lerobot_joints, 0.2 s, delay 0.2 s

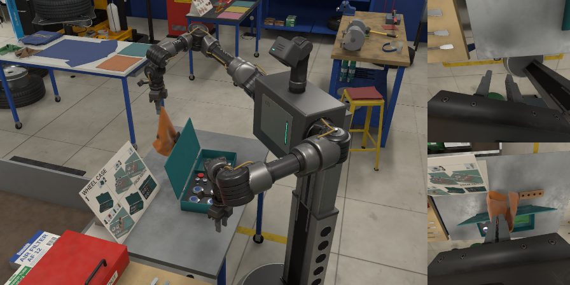R joints 141 60 -141 102 -81 21 -24, 449 -517 1257, 0 -1 -100, -54 -84 1, 3. L joints 88 9 -113 113 -69 -10 132, 401 79 1023, -1 1 -100, -87 -49 0, 30. Torso joints 935. Base. Camera 881 1136 2168, -33 -77 -54, -91 40 -2
{"right_j1.pos": 140.5, "right_j2.pos": 60.2, "right_j3.pos": -141.3, "right_j4.pos": 101.9, "right_j5.pos": -80.7, "right_j6.pos": 20.8, "right_j7.pos": -24.5, "right_grip.pos": 2, "left_j1.pos": 88.1, "left_j2.pos": 8.8, "left_j3.pos": -113.0, "left_j4.pos": 112.9, "left_j5.pos": -69.2, "left_j6.pos": -10.3, "left_j7.pos": 132.2, "left_grip.pos": 28, "t1.pos": 934.8, "forward.pos": 0.0, "left.pos": 0.0, "turn_left.pos": 0.0}

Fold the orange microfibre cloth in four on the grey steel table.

{"right_j1.pos": 135.5, "right_j2.pos": 52.7, "right_j3.pos": -137.9, "right_j4.pos": 101.6, "right_j5.pos": -75.7, "right_j6.pos": 23.2, "right_j7.pos": -19.5, "right_grip.pos": 0, "left_j1.pos": 88.3, "left_j2.pos": 8.8, "left_j3.pos": -112.9, "left_j4.pos": 113.1, "left_j5.pos": -69.3, "left_j6.pos": -10.1, "left_j7.pos": 132.3, "left_grip.pos": 28, "t1.pos": 933.2, "forward.pos": 0.0, "left.pos": 0.0, "turn_left.pos": 0.0}
